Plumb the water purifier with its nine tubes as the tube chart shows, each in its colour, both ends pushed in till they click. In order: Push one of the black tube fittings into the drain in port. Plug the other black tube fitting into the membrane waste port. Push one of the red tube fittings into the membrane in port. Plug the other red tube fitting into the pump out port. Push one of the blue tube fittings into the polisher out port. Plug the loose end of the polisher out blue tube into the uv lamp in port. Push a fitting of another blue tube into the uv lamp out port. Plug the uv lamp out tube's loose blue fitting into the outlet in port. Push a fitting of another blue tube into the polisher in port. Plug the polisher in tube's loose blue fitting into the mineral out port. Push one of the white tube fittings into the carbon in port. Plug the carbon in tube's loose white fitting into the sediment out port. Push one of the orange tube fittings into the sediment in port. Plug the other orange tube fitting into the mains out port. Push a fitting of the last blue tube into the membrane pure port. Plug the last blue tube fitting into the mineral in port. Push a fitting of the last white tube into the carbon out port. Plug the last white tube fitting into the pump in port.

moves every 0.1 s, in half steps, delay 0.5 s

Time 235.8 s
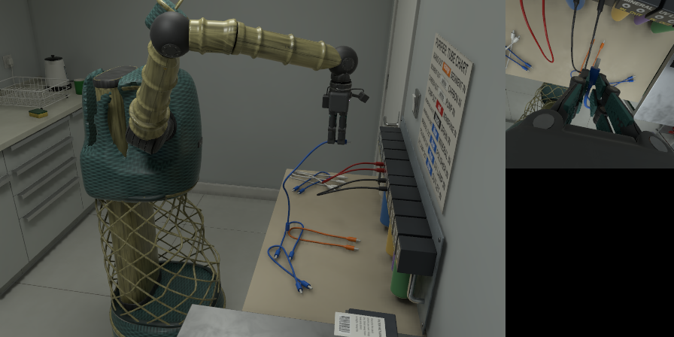C525 R562625575500600501476501403013e445547558

R483484399e483522472
R484484404500498500500
R485486422
R489488446497498500500
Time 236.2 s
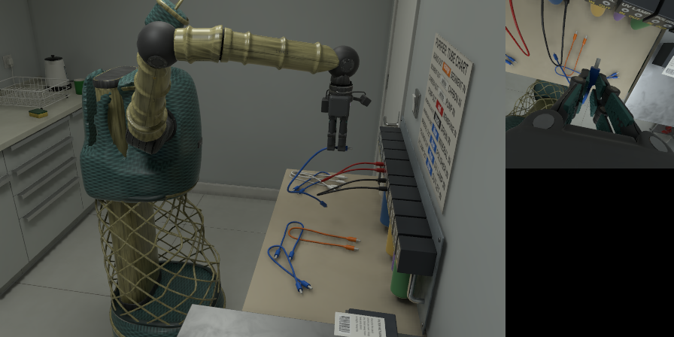C525 R558621552501600500478500402013e438552549

R495492474
R500496494
hold
hold
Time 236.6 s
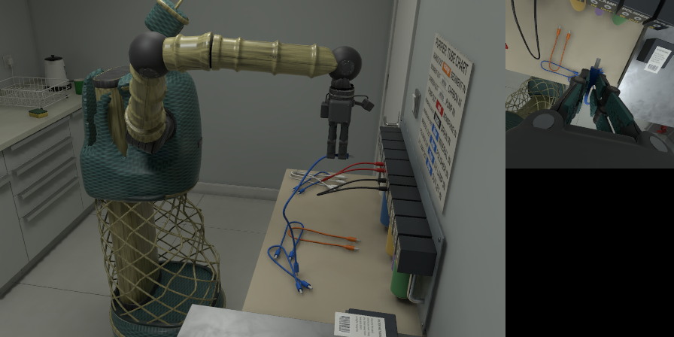C525 R554618530501600501479501402013e434557542

hold
hold
hold
hold
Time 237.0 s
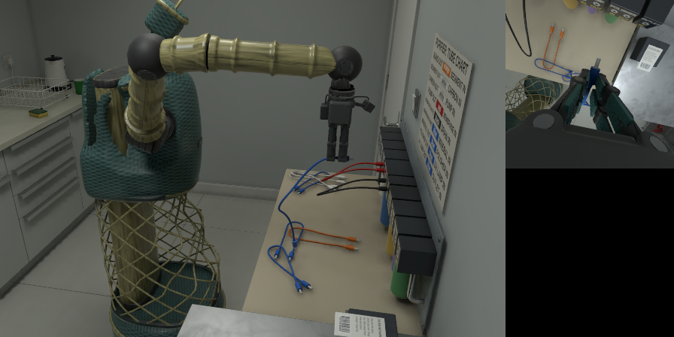C525 R553617525501600500480500402013e433558541

hold
hold
hold
hold
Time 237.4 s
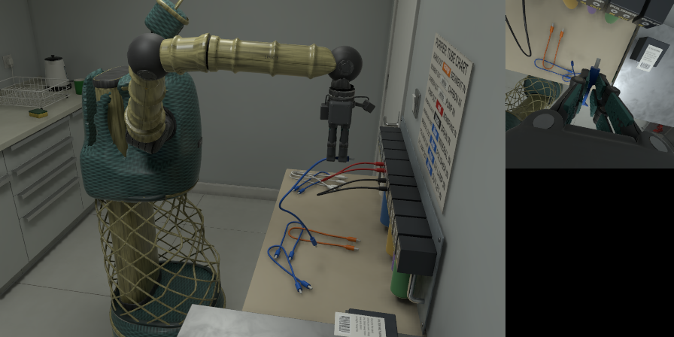C525 R553617525501600500480500402013e433558541

hold
hold
hold
R499498501
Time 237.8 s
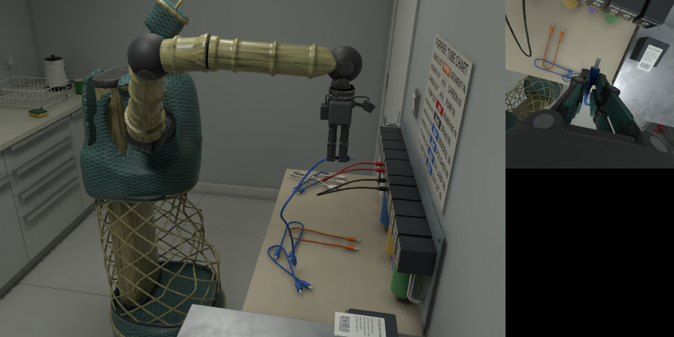C525 R553617525501600500480500402013e433558541

hold
hold
hold
hold
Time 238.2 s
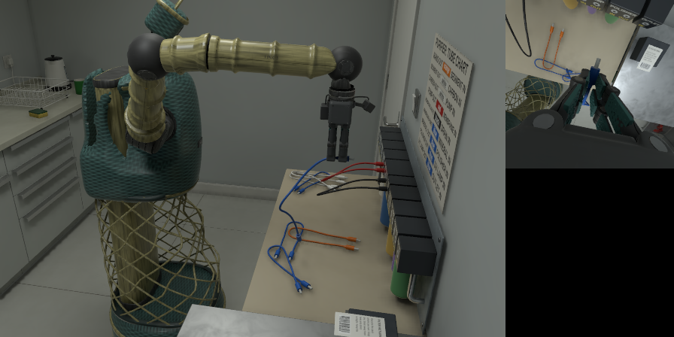C525 R553617525501600500480500402013e433558541

hold
R500522492
R500546480e502522482
R500564472e502530476
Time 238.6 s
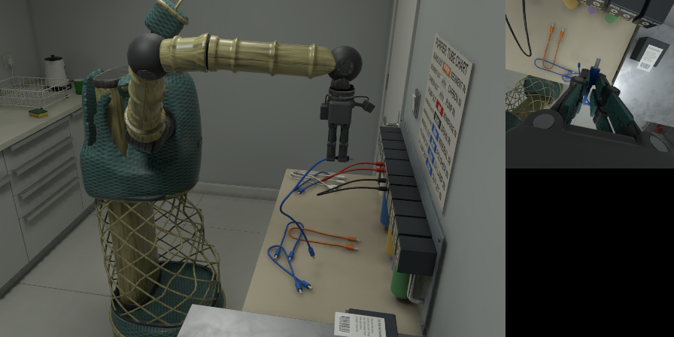C525 R553617525501600500480500402013e433558541

R502570467e505530476
R500570469e507530479
R506568469e513528482
R522562465e530530488
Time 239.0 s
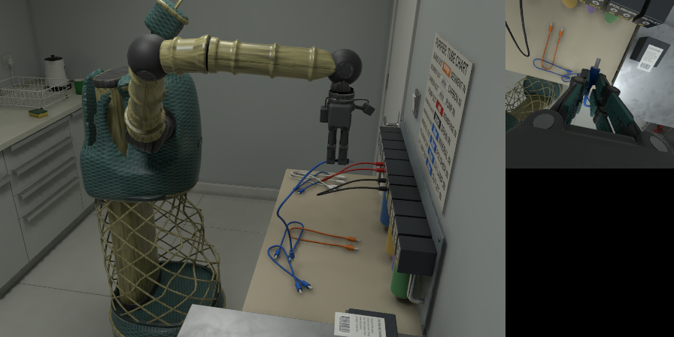C525 R553622523500600500480500402013e433560539

R541554462
R563544464
R574532467
R565530475
